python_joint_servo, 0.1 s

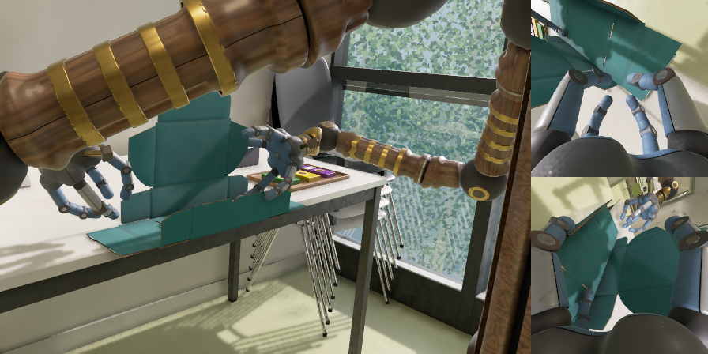R joints 71 37 -82 98 108 -68 -5, 646 -109 848, 13 96 -23, 93 -4 37, 192, tips 0 -105 179, 106 0 179, 0 106 178, -103 0 179. L joints 65 64 -89 96 98 -71 -1, 679 232 816, 5 -64 -76, -89 32 -33, 46, tips 0 33 179, 32 0 179, 0 -33 179, -32 0 179. Torso joints 246. Base. Camera -200 715 1128, 66 -71 -24, -72 -69 6
right.servo_j([1.236, 0.642, -1.439, 1.711, 1.885, -1.191, -0.087])
right.gripper.move(0.192)
right.move_thumb(0.000, -0.105, 0.179)
right.move_index(0.106, 0.000, 0.179)
right.move_middle(0.000, 0.106, 0.178)
right.move_ring(-0.103, 0.000, 0.179)
left.servo_j([1.141, 1.109, -1.554, 1.683, 1.706, -1.244, -0.013])
left.gripper.move(0.046)
left.move_thumb(0.000, 0.033, 0.179)
left.move_index(0.032, 0.000, 0.179)
left.move_middle(0.000, -0.033, 0.179)
left.move_ring(-0.032, 0.000, 0.179)
torso.move(0.246)
base.move(0.000, 0.000, 0.000)

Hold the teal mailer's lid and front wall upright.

right.servo_j([1.229, 0.637, -1.439, 1.695, 1.894, -1.196, -0.085])
right.gripper.move(0.189)
right.move_thumb(0.000, -0.103, 0.179)
right.move_index(0.106, 0.000, 0.178)
right.move_middle(0.001, 0.105, 0.179)
right.move_ring(-0.131, -0.007, 0.167)
left.servo_j([1.138, 1.109, -1.554, 1.681, 1.706, -1.244, -0.013])
left.move_ring(-0.033, 0.000, 0.179)
